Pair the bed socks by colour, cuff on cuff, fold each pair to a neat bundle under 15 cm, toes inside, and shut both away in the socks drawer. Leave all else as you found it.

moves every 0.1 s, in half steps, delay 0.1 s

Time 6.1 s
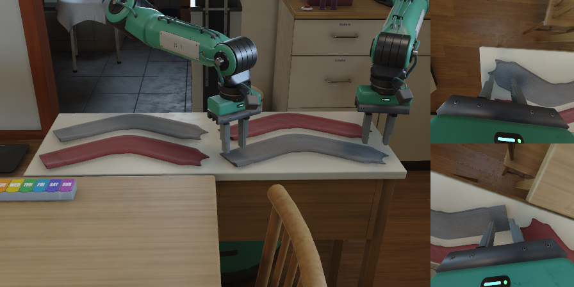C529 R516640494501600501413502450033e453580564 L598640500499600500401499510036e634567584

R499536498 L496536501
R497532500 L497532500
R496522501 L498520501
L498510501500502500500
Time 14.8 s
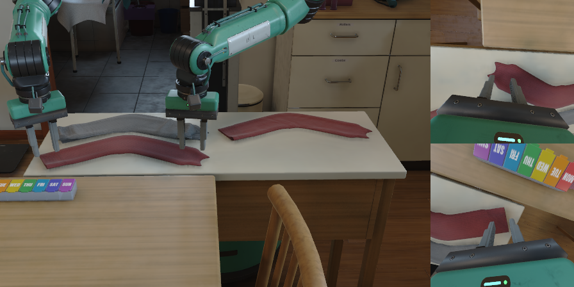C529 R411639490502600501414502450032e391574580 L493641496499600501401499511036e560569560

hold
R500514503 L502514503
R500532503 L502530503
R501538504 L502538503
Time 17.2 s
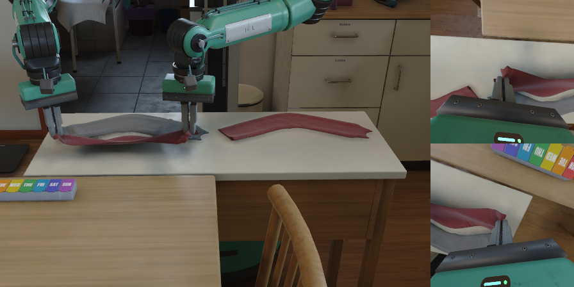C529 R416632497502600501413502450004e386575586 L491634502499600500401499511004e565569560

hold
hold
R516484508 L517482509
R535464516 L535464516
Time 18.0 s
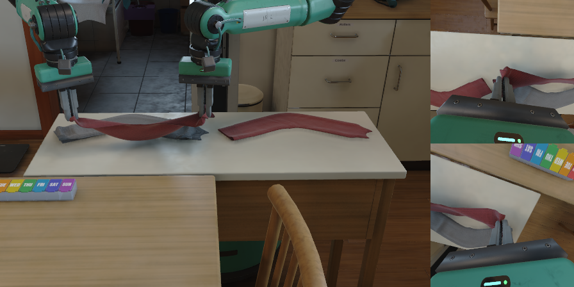C529 R431618504501600501413502450004e386573585 L506619509499600499401499511004e585568560

R588468539 L586468540
R592486545 L595488546e595502528
R598494549 L599496547
R600496549 L599498547
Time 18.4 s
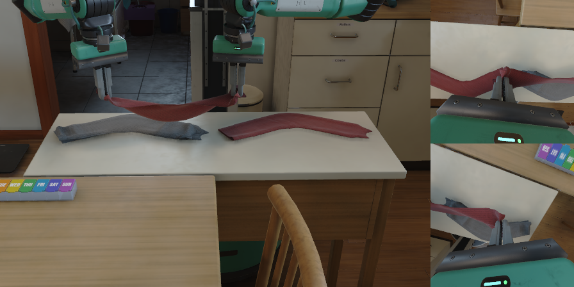C529 R451614513501600501413502450004e392578583 L526615518499600499401499511004e607568567

R600498549e532504476 L599500550
R599498547e531496471 L599498547
R596496547e534492466 L596498547
R596498547e541498468 L596498547
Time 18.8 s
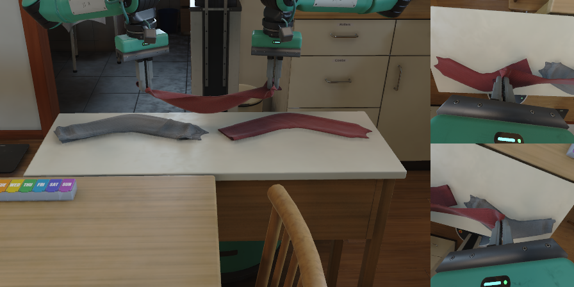C529 R473614523501600501413501450004e399578577 L548615528499600500401499511004e627568579

R596498547e545492463 L596500547
R596498547e553498467 L596500547
R595500546e559498468 L595502546
R593508542e560496467 L593508540
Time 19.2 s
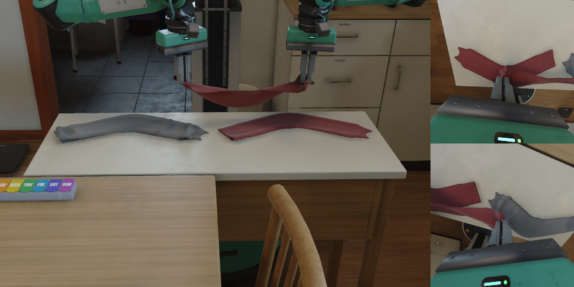C529 R492614532501600501413502450004e411578570 L567615537499600500401499511004e645563594

R587522529e565506476 L589524528
R581538516e567518489 L582538515
R568548503 L568546503
R552554493 L552552493
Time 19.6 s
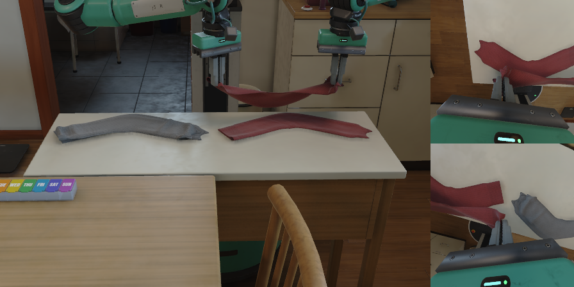C529 R513622536501600502413501450004e425580566 L588623542498600500401498511004e655558607

R529556478499500498500 L530556477
R509556466 L509556466
R500556464 L499554466
R498554471 L500552470
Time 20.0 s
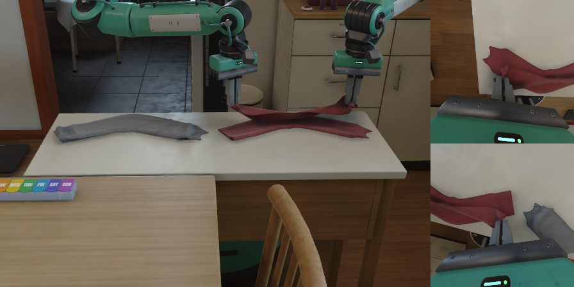C529 R517635530501600502413502450004e431583567 L592636535499600501401498511004e652563605

R500548480 L500548477
R501540484e517516509 L499540483
R496526488 L501526489
R491514492500500500513 L506514495499502498515
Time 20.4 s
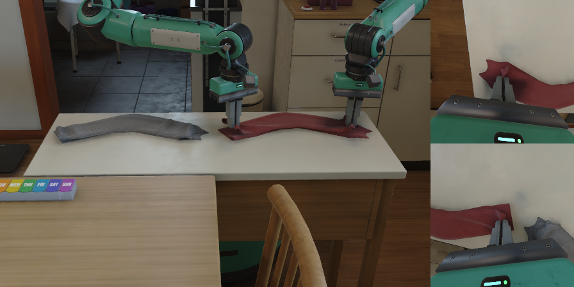C529 R517644526501600501413502450004e434586569 L593645531499600501401499511004e648567603

R487504493 L512502499
R484498492499500498524 L516496501500500500527e504490499
R485496494 L516496501
R488498497 L512496499
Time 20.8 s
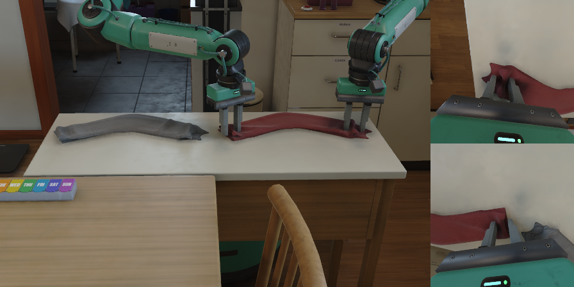C529 R514645524502600501413502450037e432585569 L596646530499600500401499511040e649566603

L504496499
hold
hold
hold
hold
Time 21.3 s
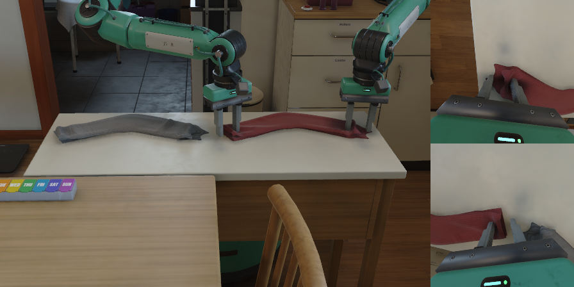C529 R513645523502600501413502450037e432585569 L597646530499600500401499511040e649565603

R497498502 L497498502
R496498501 L494498502
R496498501
hold
hold
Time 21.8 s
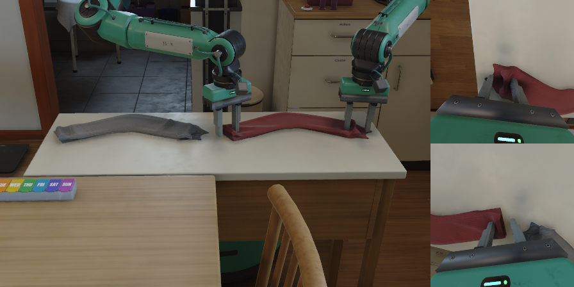C529 R513645523502600501413502450037e431585569 L596646530499600500401499511040e649566603

R495486504500502500500 L498484501
R490474503500506500500 L498472501
R480472503500516503500 L498470504500502500500
R469476506500526503500 L496476505500504500500
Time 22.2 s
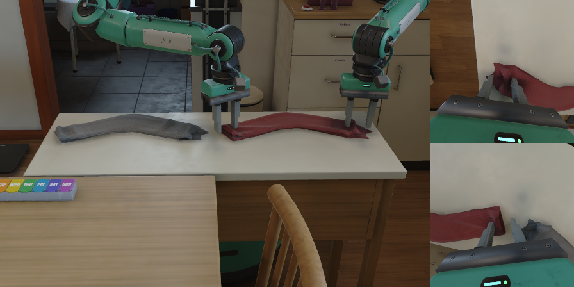C529 R510640524501600501409501458037e429584569 L596641530499600500401499512040e650564603

R462484506500532503500 L496484505500506500500
R458494507500534503506 L496492505500506500506
R459500509500536503500 L496498505501506502500
R459500509500536503506 L496500505500506503504
